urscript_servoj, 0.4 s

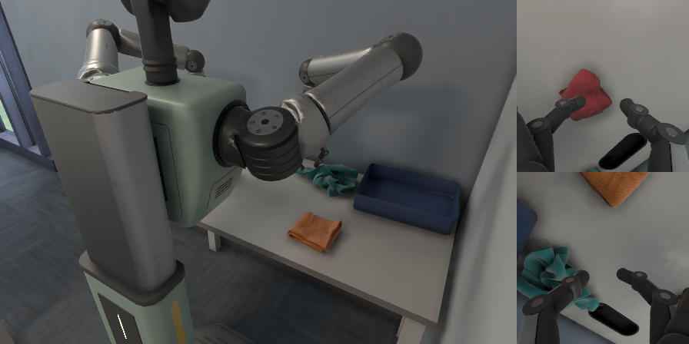R joints 113 28 -117 106 -69 15 31, 515 -133 154, -1 0 -100, -71 70 0, 33, tips 0 -26 145, 23 102 129, 0 25 146, -23 102 130. L joints 120 51 -128 115 -70 11 0, 483 296 142, -1 0 -100, 87 50 -1, 42, tips 0 31 145, 23 -102 129, 0 -29 147, -23 -102 129. Torso joints 679. Base. Camera -410 -510 726, 72 45 -52, 52 -85 -1
servoj([1.9682, 0.4846, -2.0393, 1.8531, -1.2112, 0.2598, 0.5414]) # right
rq_move(187) # right
set_thumb([0.000, -0.026, 0.145]) # right
set_index([0.023, 0.102, 0.129]) # right
set_middle([0.000, 0.025, 0.146]) # right
set_ring([-0.023, 0.102, 0.130]) # right
servoj([2.0930, 0.8828, -2.2326, 2.0033, -1.2183, 0.1915, 0.0005]) # left
rq_move(170) # left
set_thumb([0.000, 0.031, 0.145]) # left
set_index([0.023, -0.102, 0.129]) # left
set_middle([0.000, -0.029, 0.147]) # left
set_ring([-0.023, -0.102, 0.129]) # left
set_torso([0.679])
set_base([0.000, 0.000, 0.0000])

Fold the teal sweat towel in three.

servoj([1.9640, 0.4773, -2.0411, 1.8378, -1.2100, 0.2638, 0.5339]) # right
rq_move(186) # right
set_thumb([0.000, -0.027, 0.145]) # right
set_index([0.023, 0.103, 0.129]) # right
set_ring([-0.023, 0.103, 0.129]) # right
servoj([2.0871, 0.8766, -2.2344, 1.9882, -1.2143, 0.1944, -0.0081]) # left
rq_move(169) # left
set_index([0.023, -0.103, 0.130]) # left
set_middle([0.000, -0.029, 0.146]) # left
set_ring([-0.023, -0.103, 0.130]) # left
set_base([-0.003, -0.001, -0.0003])
